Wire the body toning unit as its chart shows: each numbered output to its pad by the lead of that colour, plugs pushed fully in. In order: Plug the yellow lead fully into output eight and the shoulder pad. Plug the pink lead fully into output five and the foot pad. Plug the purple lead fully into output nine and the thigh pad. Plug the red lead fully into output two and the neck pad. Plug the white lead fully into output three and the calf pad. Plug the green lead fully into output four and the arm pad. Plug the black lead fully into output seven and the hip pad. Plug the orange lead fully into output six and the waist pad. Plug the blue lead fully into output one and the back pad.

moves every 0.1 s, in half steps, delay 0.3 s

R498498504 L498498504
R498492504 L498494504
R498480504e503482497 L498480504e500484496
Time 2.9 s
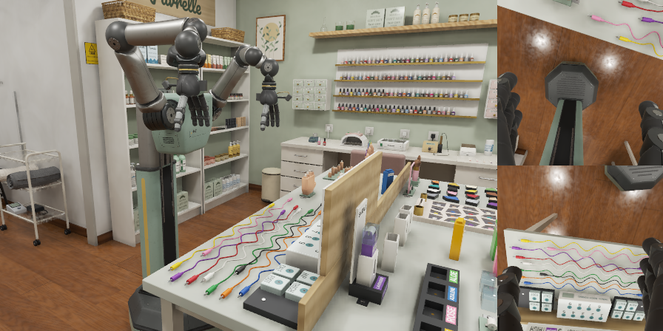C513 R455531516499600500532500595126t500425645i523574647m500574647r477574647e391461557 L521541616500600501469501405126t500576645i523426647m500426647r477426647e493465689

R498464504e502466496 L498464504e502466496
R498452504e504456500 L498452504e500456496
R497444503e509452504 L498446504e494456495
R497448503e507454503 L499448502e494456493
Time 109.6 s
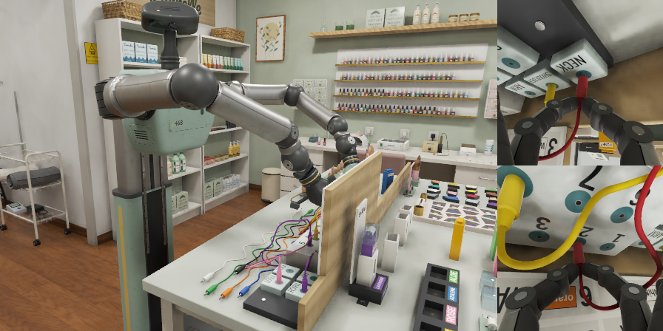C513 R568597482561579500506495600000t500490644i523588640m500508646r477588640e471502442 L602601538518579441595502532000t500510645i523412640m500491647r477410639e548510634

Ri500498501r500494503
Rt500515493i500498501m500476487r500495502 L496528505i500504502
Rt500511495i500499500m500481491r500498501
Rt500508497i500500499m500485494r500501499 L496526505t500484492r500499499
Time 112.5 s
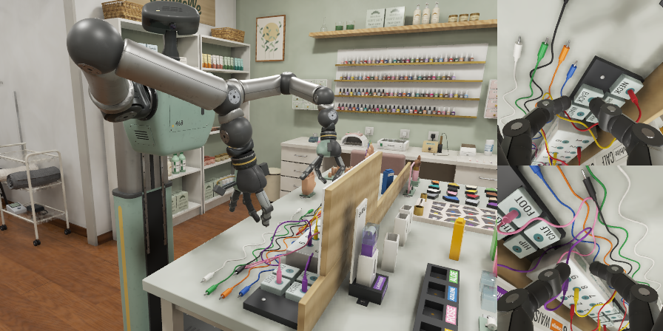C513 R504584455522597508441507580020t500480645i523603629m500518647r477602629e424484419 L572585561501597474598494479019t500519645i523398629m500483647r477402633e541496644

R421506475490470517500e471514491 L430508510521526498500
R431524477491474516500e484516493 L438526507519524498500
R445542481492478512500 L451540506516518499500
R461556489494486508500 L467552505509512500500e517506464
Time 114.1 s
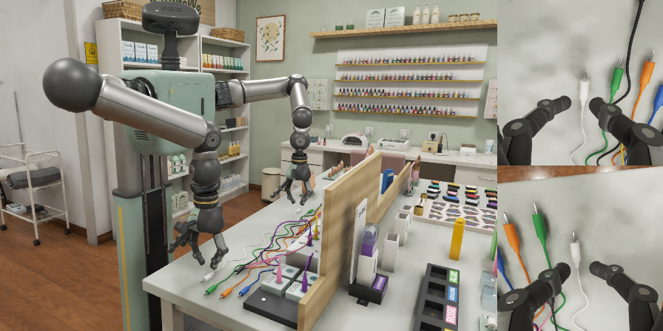C513 R475608446500600499415501552020t500480645i523603629m500518647r477602629e418501415 L547607565500600500585500448019t500519645i523398629m500483647r477402633e549500629

R499498502 L501500503
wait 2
R499500502 L497498501
hold
R497506501 L496506498
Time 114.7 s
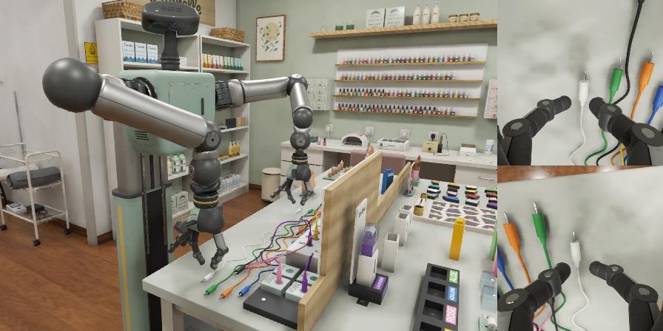C513 R475608446500600499415501552020t500480645i523603629m500518647r477602629e418501415 L548607565500600500585500448019t500519645i523398629m500483647r477402633e549500629

R496520500 L493518497500498500500
R496528498 L493526497e506526496
R496526498500498500500 L495526498500498500500e505530498
R497522501 L498524499e504522495
R499520502500500500500 L498520499e503516497
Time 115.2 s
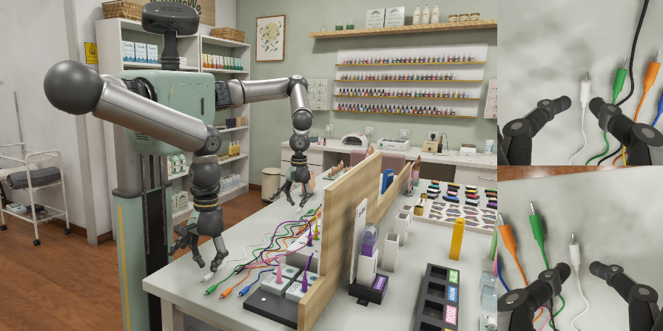C513 R475611446500600499415501552020t500480645i523603629m500518647r477602629e419502414 L547610565500600500586500448019t500519645i523398629m500483647r477402633e549501628

R497512501 L497512501e502510501
R497506501 Le502502496
L499504502500500500500
R497506501 L499504502
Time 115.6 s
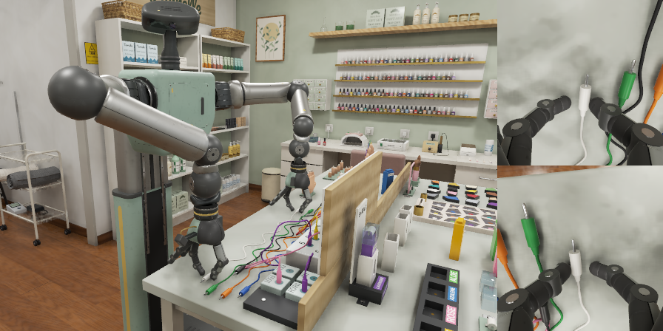C513 R475615445500600499415501552019t500481645i523603629m500518646r477602629e420505414 L547615564500600500586500449019t500519645i523398629m500483646r477402633e550507628

hold
R497504501 L499502502
R497500501 L499500502
Rt500504500m500497500 L499498502t500497500m500503500
Rt500505500m500496500 Lt500495500m500504500
Rt500505500m500496500 Lm500505500
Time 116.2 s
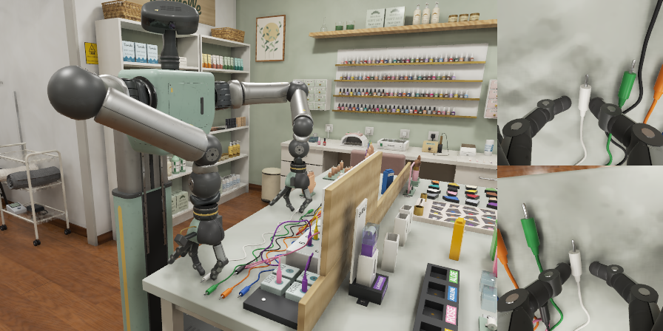C513 R475615445500600499415501552019t500481645i523603629m500518646r477602629e420505414 L547615564500600500586500449019t500519645i523398629m500483646r477402633e550507628

Rt500505500m500496500 Lt500495500m500505500
Rt500502500m500499500 L497498501t500498499m500503499
Rt500505498i500496503m500494498r500497503 Lt500496499i500505504m500506498r500498499
Rt500505498i500494505m500493498r500494505 Li500506505r500501501
